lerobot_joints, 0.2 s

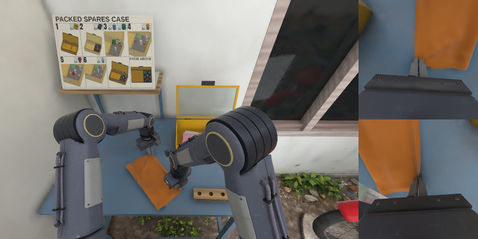R joints -48 49 -21 112 6 29 -12, 376 15 15, 2 10 -100, 62 -78 -6, 2. L joints -3 54 3 76 -25 60 -121, 551 157 14, -10 -1 -100, -62 78 6, 2. Torso joints 474. Base. Head 0 41. Camera 57 1 696, 75 0 -66, 0 -100 0
{"right_j1.pos": -48.2, "right_j2.pos": 48.6, "right_j3.pos": -21.4, "right_j4.pos": 111.7, "right_j5.pos": 6.2, "right_j6.pos": 28.6, "right_j7.pos": -11.5, "right_grip.pos": 2, "left_j1.pos": -3.2, "left_j2.pos": 54.2, "left_j3.pos": 3.0, "left_j4.pos": 76.0, "left_j5.pos": -25.0, "left_j6.pos": 59.9, "left_j7.pos": -120.8, "left_grip.pos": 2, "t1.pos": 474.5, "forward.pos": 0.0, "left.pos": 0.0, "turn_left.pos": 0.0, "pan.pos": 0.1, "tilt.pos": 41.4}

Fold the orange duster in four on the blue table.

{"right_j1.pos": -48.7, "right_j2.pos": 48.1, "right_j3.pos": -21.6, "right_j4.pos": 111.9, "right_j5.pos": 6.1, "right_j6.pos": 29.2, "right_j7.pos": -11.2, "right_grip.pos": 2, "left_j1.pos": -3.2, "left_j2.pos": 53.8, "left_j3.pos": 3.1, "left_j4.pos": 75.8, "left_j5.pos": -24.6, "left_j6.pos": 61.0, "left_j7.pos": -120.7, "left_grip.pos": 3, "t1.pos": 474.3, "forward.pos": 0.0, "left.pos": -0.2, "turn_left.pos": 0.0, "pan.pos": 0.0, "tilt.pos": 41.3}
